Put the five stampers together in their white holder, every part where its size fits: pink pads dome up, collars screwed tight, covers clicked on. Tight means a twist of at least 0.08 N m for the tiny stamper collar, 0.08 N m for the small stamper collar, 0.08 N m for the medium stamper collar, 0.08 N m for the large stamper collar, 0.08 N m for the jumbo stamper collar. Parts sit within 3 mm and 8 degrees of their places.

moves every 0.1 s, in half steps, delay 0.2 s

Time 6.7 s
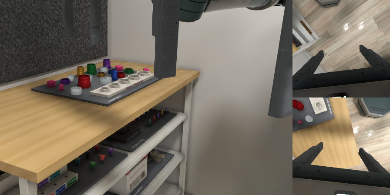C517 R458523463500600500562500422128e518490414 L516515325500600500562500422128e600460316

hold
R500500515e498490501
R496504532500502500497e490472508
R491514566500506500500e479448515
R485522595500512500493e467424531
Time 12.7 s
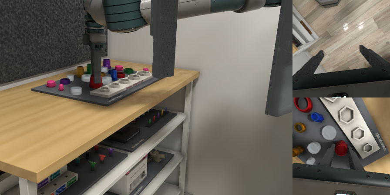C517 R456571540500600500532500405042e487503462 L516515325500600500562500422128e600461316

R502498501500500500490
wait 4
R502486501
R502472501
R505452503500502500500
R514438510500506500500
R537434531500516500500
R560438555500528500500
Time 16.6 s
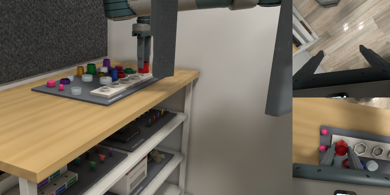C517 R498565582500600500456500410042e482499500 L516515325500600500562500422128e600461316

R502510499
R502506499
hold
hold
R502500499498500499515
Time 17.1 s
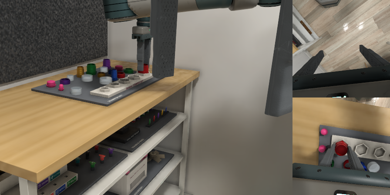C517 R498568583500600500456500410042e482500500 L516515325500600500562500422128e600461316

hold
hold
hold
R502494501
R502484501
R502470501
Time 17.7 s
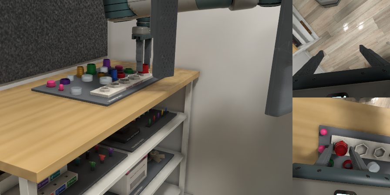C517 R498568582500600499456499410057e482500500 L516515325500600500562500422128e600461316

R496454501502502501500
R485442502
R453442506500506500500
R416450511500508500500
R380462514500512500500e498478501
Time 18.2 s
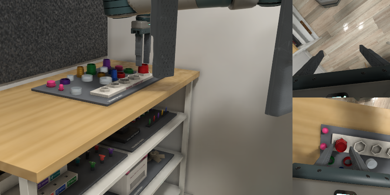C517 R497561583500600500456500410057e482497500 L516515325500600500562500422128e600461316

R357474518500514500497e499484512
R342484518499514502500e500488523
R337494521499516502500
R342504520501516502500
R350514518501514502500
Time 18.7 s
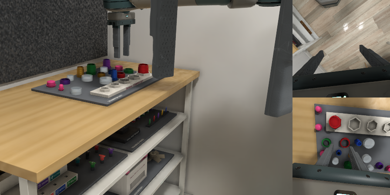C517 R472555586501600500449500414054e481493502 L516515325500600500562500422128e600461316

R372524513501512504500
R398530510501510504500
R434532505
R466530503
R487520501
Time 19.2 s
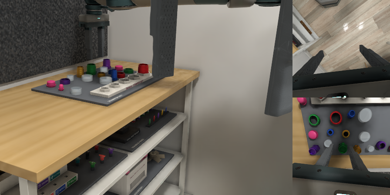C517 R447559589501600500441501419054e482491512 L516515325500600500562500422128e600461316

hold
hold
R502500501
hold
hold
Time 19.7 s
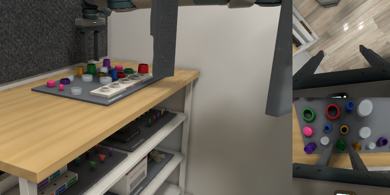C517 R443563589500600500441500420054e483493514 L516515325500600500562500422128e600461316

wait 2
R504506499
R504514499
R502528499
R502534501
R502534501
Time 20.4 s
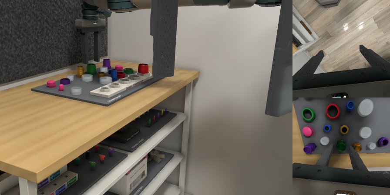C517 R443564589500600500441500420054e483494514 L516515325500600500562500422128e600461316

R502528501
hold
hold
hold
R502498499500500500460
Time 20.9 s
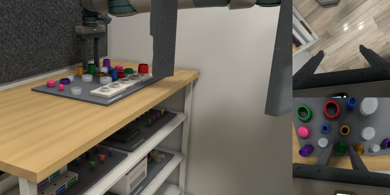C517 R443570589500600500441500420054e483497514 L516515325500600500562500422128e600461316

R502498501500500500460
R502498499500500500462
hold
hold
hold
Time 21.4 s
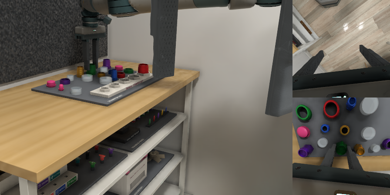C517 R443571589500600500441500420037e483497514 L516515325500600500562500422128e600461316

R504486501
R504472499
R516450494500498500500
R534434482499496502500
R567430466500494500500e488480435
R596436449500490500500
R623450436501488498500
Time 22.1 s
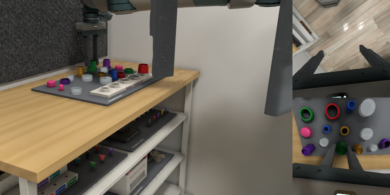C517 R445565588500600500441500419037e482494512 L516515325500600500562500422128e600461316

R638464427499486498500
R645478423499486498500
R645490423499486498500e504516408
R635502428499486498500
R620512437499488498500
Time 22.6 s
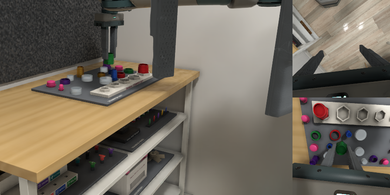C517 R466556577499600500447500415037e481492494 L516515325500600500562500422128e600461316

R594526451499490498500
R567536466
R540538482
R521532491499498498500
R509520496
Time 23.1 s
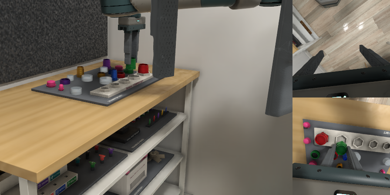C517 R487559566499600500454500411037e482496482 L516515325500600500562500422128e600461316

hold
R504502499
hold
hold
R502500501
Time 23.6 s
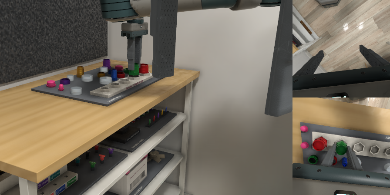C517 R489563565500600499455499411037e482498481 L516515325500600500562500422128e600461316

R502502501
R500506500
R502508501
R502510501
R502510499
R502512499
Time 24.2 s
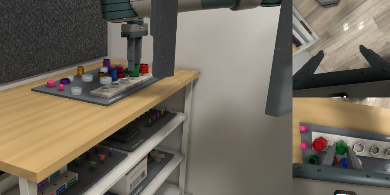C517 R489565565500600499455499411037e482499482 L516515325500600500562500422128e600461316

R502512499
R502510499
R502506499500500500500
hold
hold
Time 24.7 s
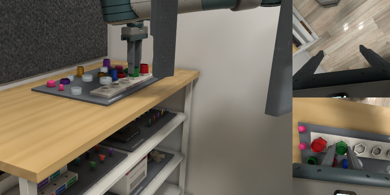C517 R489567565500600500455500411037e483500481 L516515325500600500562500422128e600461316

R502498499500500500515
hold
hold
R502498501
R502496501
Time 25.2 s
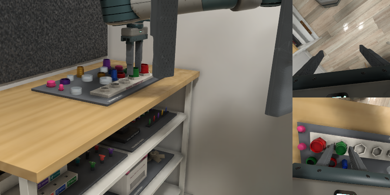C517 R489568565500600500455500411052e483500481 L516515325500600500562500422128e600461316

R502484501
R502470501
R502448501
R501432504
R489434524500502500500
R473448549500504500500e493478548
R451466582500508500500
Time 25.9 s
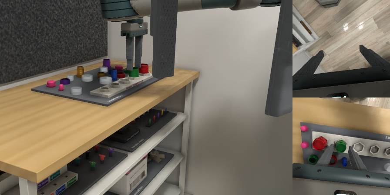C517 R489562565500600500455500411052e482497481 L516515325500600500562500422128e600461316

R435480611500510500497
R424488631499512502500
R417494639501512502500
R414498643501512502500
R415504641501512502500e523492647
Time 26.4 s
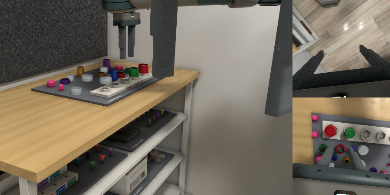C517 R481555577501600500451500413049e481492497 L516515325500600500562500422128e600460316

R416512637501512502500e533498654
R422518628501512504500e543504650
R434524609501510504500e547506635
R448530586503508505500e541506608
R465530555503506505500e530508572
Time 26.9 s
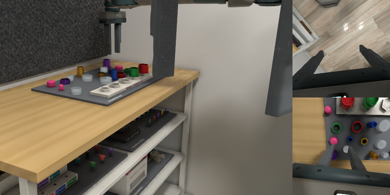C517 R463556607502600499444500417049e485491526 L516515325500600500562500422128e600460316

R480530530
hold
R499510504
hold
hold
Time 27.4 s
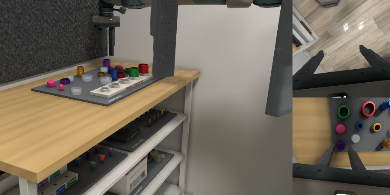C517 R456562618501600500441500420049e491492541 L516515325500600500562500422128e600461316

hold
R502506501
R502516501
R502530501
R502536501
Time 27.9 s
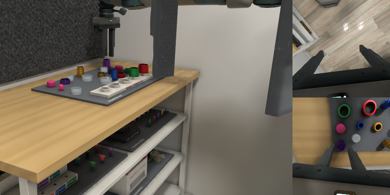C517 R456563618500600500440500420049e491492541 L516515325500600500562500422128e600461316

R502534499
R502528499
hold
hold
hold
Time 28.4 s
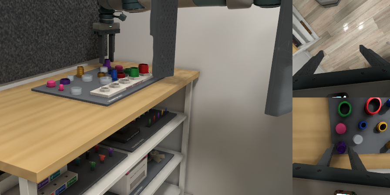C517 R456569618500600500440500420049e492495542 L516515325500600500562500422128e600461316

R502498501500500500460
R502498501500500500460
R502498501500500500460
R502498499500500500490
R502498499500500500490
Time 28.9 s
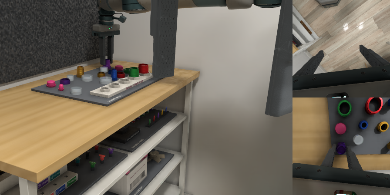C517 R456571618500600500440500420033e492496542 L516515325500600500562500422128e600461316

R502498499500500500490
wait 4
R502484499
R506470493
R513446475500504500500
R522428448500510500500
R534424412500516500500
R545430379500522500500e451482352
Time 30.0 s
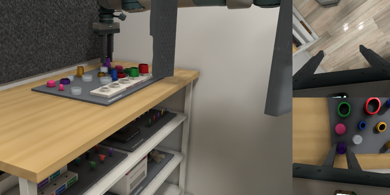C517 R456568618500600500440500420032e491494540 L516515325500600500562500422128e600461316

R552444359498526499500e457492335
R557458348499528498500
R561472342499528498500
R561484340497528497500
R562494338499528498500
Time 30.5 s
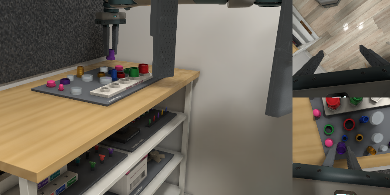C517 R462556599499600501431500427032e482490513 L516515325500600500562500422128e600461316

R562502338499528498500e507512341
R560512344499528498500e517520345
R557522356499526498500
R549534380497522497500
R539544409499518498500
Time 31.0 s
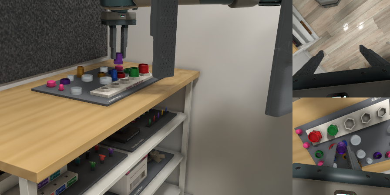C517 R474555566499600501418499443032e482491482 L516515325500600500562500422128e600460316

R526544443
R515538469
hold
R505512495
hold
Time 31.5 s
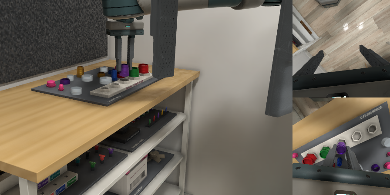C517 R481562549500600500412500452032e486496465 L516515325500600500562500422128e600460316

hold
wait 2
R502498501
R502500501
R502504501
R502508501
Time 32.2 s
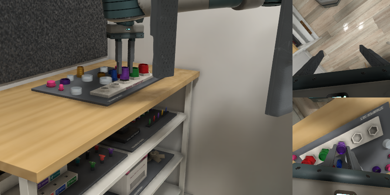C517 R481564548500600500412500453032e486497464 L516515325500600500562500422128e600460316

R502510501
R502512501
R502512501
R502512501
R502508501
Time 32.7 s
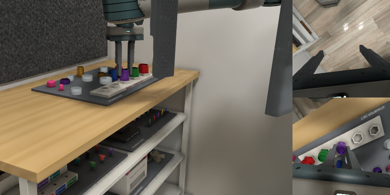C517 R481566548500600500412500453032e486498464 L516515325500600500562500422128e600460316

R502504501
hold
hold
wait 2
R502498499498502499515
hold
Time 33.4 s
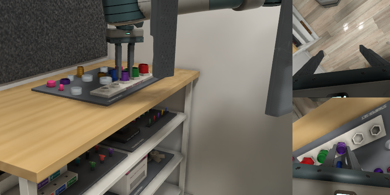C517 R481568549500600500412500453032e486499464 L516515325500600500562500422128e600460316

hold
hold
R502496501
R502484501
R502468501
R502444501
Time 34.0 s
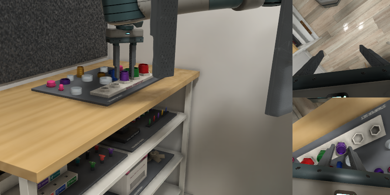C517 R481568548500600499411500454047e486499465 L516515325500600500562500422128e600460316

R497430503500498500500
R475432516500492500500
R446448533500484500500
R409466554500474500500
R381480572500466500497
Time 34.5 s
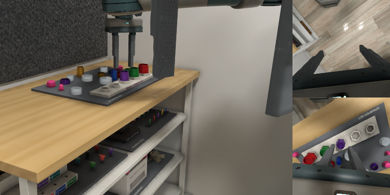C517 R479558550500600500412500452047e485493466 L516515325500600500562500422128e600460316

R362490581499460502500e482496597
R356498583501458504500e485504610
R358506582501460504500e489506619
R365514578501462504500
R383526566501468504500
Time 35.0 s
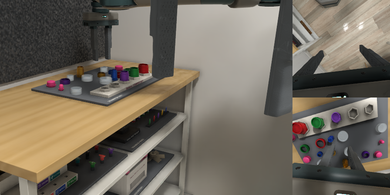C517 R455555563501600499426501433044e482490482 L516515325500600500562500422128e600461316

R407534554501474504500
R439536535501482504500
R466532518
R486520507
hold
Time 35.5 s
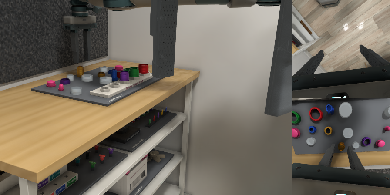C517 R436561575501600500440501420044e481492503 L516515325500600500562500422128e600460316

hold
hold
hold
hold
R504508499
R504518499
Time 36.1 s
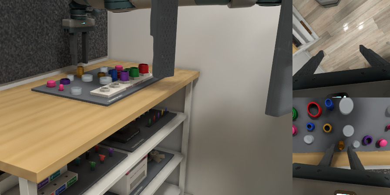C517 R434563575500600500440500420044e481493505 L516515325500600500562500422128e600460316

R504530501
R502536501
R502534501
R502526501
R502516499
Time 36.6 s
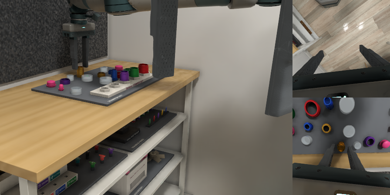C517 R435568575500600500441500420044e482495505 L516515325500600500562500422128e600460316

hold
hold
R502498499500500500460
R502498501500500500460
R502496501500500500460
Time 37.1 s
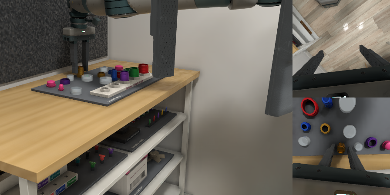C517 R434571575500600500441500420044e482497505 L516515325500600500562500422128e600460316

R502496501500500500490
R502496499500500500490
R502496499500500500490
hold
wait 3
R504484501
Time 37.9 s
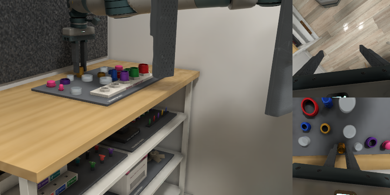C517 R434571575500600500441500420027e482497505 L516515325500600500562500422128e600460316

R504468499
R508448494
R517436484500502500500
R540434459500508500500
R566440431500512500500e495480395
R590454402500518500500e503494358
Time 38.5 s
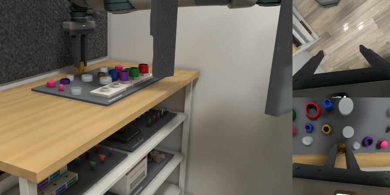C517 R435565575500600500440500420027e481494504 L516515325500600500562500422128e600460316

R608466384501520498500
R616478376501522498500
R621490373499524498500
R618502376499522498500
R613512381499522498500
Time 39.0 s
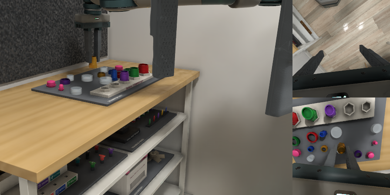C517 R452556555499600501431499428027e482491479 L516515325500600500562500422128e600460316

R598524398499518496500
R579532420499514496500
R553536448499510498500
R531534471
R514522487
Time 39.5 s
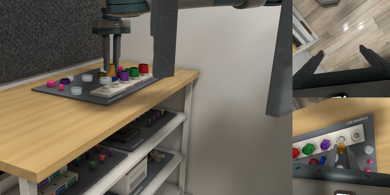C517 R471560535499600500422500437027e489493454 L516515325500600500562500422128e600460316

hold
hold
hold
hold
R502500501
R502502501
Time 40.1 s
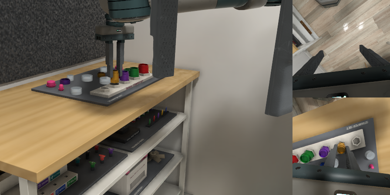C517 R473564533500600500421500438027e491496450 L516515325500600500562500422128e600460316

R502506501
R504508501
R504510501
R504512501
R502512501
R502512501
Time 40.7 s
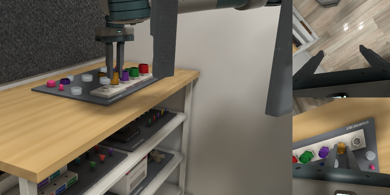C517 R473565533500600500421500438027e491496451 L516515325500600500562500422128e600460316

R502514499
R502498501
R502498499
hold
hold
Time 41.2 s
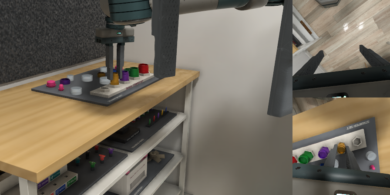C517 R473566533499600500421499439027e491497451 L516515325500600500562500422128e600460316

hold
hold
R502498499500502500500
R502500499498508499500
R502502501499512498500
R504504501499500498500
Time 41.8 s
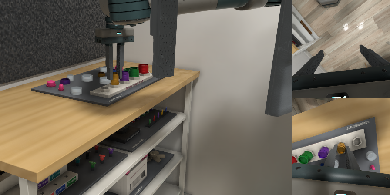C517 R473566533500600500421500439027e491497450 L516515325500600500562500422128e600460316

R504502501500484500500
R504498501500484500500
R504498501500496500500
R502500501500502500500
R502502501500504500500
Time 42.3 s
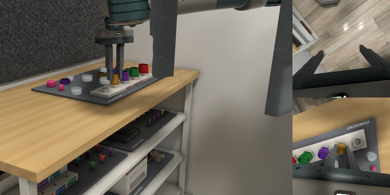C517 R473567533500600500422500438028e491497451 L516515325500600500562500422128e600460316

R502506499
R502508499
hold
hold
hold
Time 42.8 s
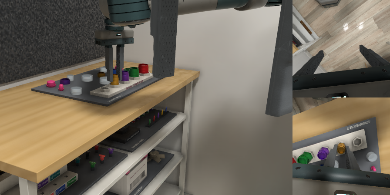C517 R473568533500600500421500439027e491498451 L516515325500600500562500422128e600460316

R502500501500500500515
hold
hold
hold
R504490501
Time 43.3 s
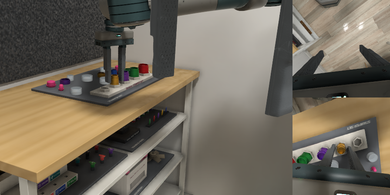C517 R473568533500600500421500439042e491498451 L516515325500600500562500422128e600460316

R504476499
R502456501
R501436502500498500500
R500430516500478500500
R498440545500444500500
R494458575500406500497
